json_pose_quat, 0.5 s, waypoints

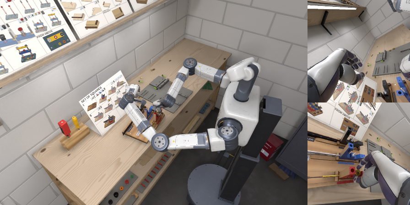R 549 -46 93, 0 0 -100, 83 -56 0, 10, tips 15 29 124, 15 65 125, 7 44 69, -9 40 61, -21 39 55. L 684 -19 265, 10 -57 -82, -14 80 -58, 18, tips 15 -31 124, 21 -64 125, 4 -63 125, -12 -64 122, -27 -66 110. Base. Camera 172 970 1253, 26 -67 -70, -93 -36 -1
{"right": {"position": [0.549, -0.046, 0.093], "rotation": [0.001, -0.885, -0.467, 0.001], "gripper": 0.010, "thumb": [0.015, 0.029, 0.124], "index": [0.015, 0.065, 0.125], "middle": [0.007, 0.044, 0.069], "ring": [-0.009, 0.040, 0.061], "little": [-0.021, 0.039, 0.055]}, "left": {"position": [0.684, -0.019, 0.265], "rotation": [0.029, -0.084, 0.949, -0.301], "gripper": 0.018, "thumb": [0.015, -0.031, 0.124], "index": [0.021, -0.064, 0.125], "middle": [0.004, -0.063, 0.125], "ring": [-0.012, -0.064, 0.122], "little": [-0.027, -0.066, 0.110]}, "base": [0.000, 0.000, 0.000]}

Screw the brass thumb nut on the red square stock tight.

{"right": {"position": [0.548, -0.046, 0.094], "rotation": [0.001, -0.494, -0.870, 0.001], "gripper": 0.013, "thumb": [0.015, 0.027, 0.124], "index": [0.015, 0.066, 0.125], "middle": [0.007, 0.044, 0.072], "ring": [-0.009, 0.040, 0.064], "little": [-0.021, 0.039, 0.059]}, "left": {"position": [0.684, -0.020, 0.264]}}
